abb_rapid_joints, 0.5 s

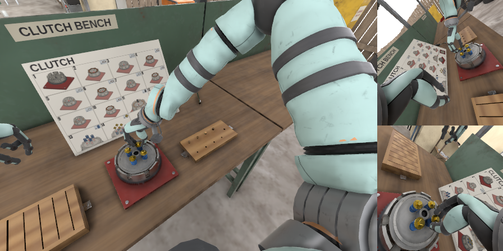R joints 125 47 -135 112 53 -9 78, 476 -75 125, 0 0 -100, 64 77 0, 17, tips 12 24 105, 20 54 106, 5 54 105. L joints 64 70 -42 113 111 -78 26, 477 175 222, 0 -1 -100, -61 79 -1, 5, tips 13 -27 105, 13 -52 106, 6 -37 62. Torso joints 271. Base. Head -29 41. Camera 118 -42 550, 60 -37 -71, -48 -87 5
T_ROB_R: MoveAbsJ [125.4,46.7,-135.1,112.4,52.7,-9.2,77.6], vmax, fine, tool0;
T_ROB_R: g_MoveTo 17.1;
T_ROB_R: Set_thumb [12.3,24.3,104.7];
T_ROB_R: Set_index [20.4,53.7,105.5];
T_ROB_R: Set_middle [5.1,54.3,105.4];
T_ROB_L: MoveAbsJ [64.1,69.9,-41.7,113.3,111.2,-78.1,26.0], vmax, fine, tool0;
T_ROB_L: g_MoveTo 4.6;
T_ROB_L: Set_thumb [12.8,-27.1,104.5];
T_ROB_L: Set_index [12.8,-51.9,105.7];
T_ROB_L: Set_middle [5.6,-36.5,62.1];
Set_torso [270.7];
Set_base [0.0,0.0,0.0];
Set_head [-29.2,40.5];

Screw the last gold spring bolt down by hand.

T_ROB_R: MoveAbsJ [118.4,39.3,-133.7,84.5,-12.1,57.7,56.3], vmax, fine, tool0;
T_ROB_R: g_MoveTo 11.1;
T_ROB_R: Set_thumb [12.7,24.4,104.8];
T_ROB_R: Set_index [20.4,47.9,105.4];
T_ROB_R: Set_middle [5.1,49.8,105.4];
T_ROB_L: MoveAbsJ [64.1,69.9,-41.6,113.3,111.2,-78.1,26.0], vmax, fine, tool0;
T_ROB_L: g_MoveTo 5.0;
T_ROB_L: Set_thumb [12.8,-27.5,104.6];
T_ROB_L: Set_index [12.5,-52.4,105.6];
T_ROB_L: Set_middle [5.5,-36.5,61.9];
Set_base [-0.1,0.0,0.0];
